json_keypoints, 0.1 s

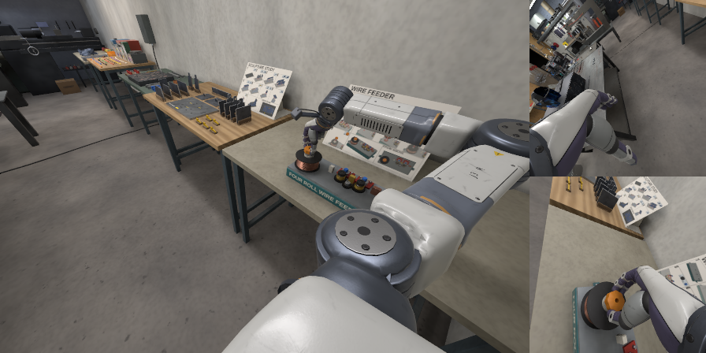R 319 -667 133, -2 0 -100, 66 -75 -1, 32, tips 14 22 124, 24 69 125, 6 70 125, -10 43 56, -22 41 51. L 515 366 574, 0 0 -100, -100 0 0, 96, tips 15 12 123, 21 -106 124, 4 -106 125, -13 -107 122, -28 -104 102. Base. Head -55 40. Camera 99 -70 505, 45 -63 -64, -81 -58 0
{"right": {"points": [321.2, -666.3, 253.0, 301.7, -647.0, 133.3, 336.2, -686.3, 132.8], "thumb": [13.7, 21.7, 124.0], "index": [23.7, 68.5, 125.0], "middle": [5.7, 69.5, 125.3], "ring": [-10.0, 43.0, 55.9], "little": [-21.7, 41.4, 50.9]}, "left": {"points": [514.5, 365.8, 694.3, 456.5, 365.8, 574.3, 572.5, 365.8, 574.3], "thumb": [15.0, 12.0, 123.1], "index": [21.1, -105.7, 124.2], "middle": [4.0, -106.2, 125.3], "ring": [-12.5, -106.9, 121.5], "little": [-28.1, -104.4, 102.2]}, "base": [0.0, 0.0, 0.000], "head": [-0.951, 0.691]}

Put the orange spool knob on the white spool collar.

{"right": {"points": [321.9, -664.9, 253.1, 313.3, -648.0, 133.1, 325.2, -683.3, 133.1], "thumb": [15.2, 37.4, 120.3], "index": [22.7, 61.5, 123.4], "middle": [5.5, 59.1, 121.7], "ring": [-10.1, 43.2, 55.7], "little": [-21.2, 40.9, 51.3]}, "left": {"points": [515.0, 366.4, 693.9, 456.9, 366.3, 573.9, 572.9, 366.4, 573.9]}, "base": [0.0, -0.1, 0.000], "head": [-0.950, 0.690]}
